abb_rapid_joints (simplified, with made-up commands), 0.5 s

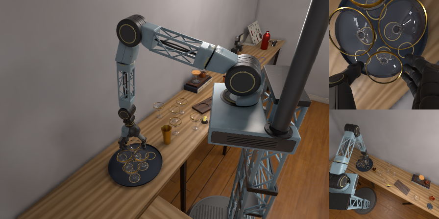R joints 6 67 1 105 -4 8 -7, 641 -61 112, 0 0 -100, 100 8 0, 109, tips 0 -68 176, 30 63 178, 0 64 178, -30 63 178. Torso joints 924. Camera 172 817 1072, 22 -79 -58, -97 -24 -5
MoveAbsJ [6.4,67.0,0.5,104.8,-4.1,8.2,-6.9], v10, fine, tool0;
g_MoveTo 108.7;
Set_thumb [0.0,-67.7,176.2];
Set_index [30.3,63.4,178.3];
Set_middle [0.0,64.3,178.3];
Set_ring [-30.3,63.4,178.3];
Set_torso [924.1];

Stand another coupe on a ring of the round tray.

MoveAbsJ [10.6,59.5,0.6,112.1,-4.4,8.7,-7.9], v200, fine, tool0;
g_MoveTo 107.8;
Set_thumb [0.0,-66.2,176.1];
Set_index [30.3,63.4,178.2];
Set_middle [0.0,64.9,178.3];
Set_ring [-30.3,63.9,178.2];
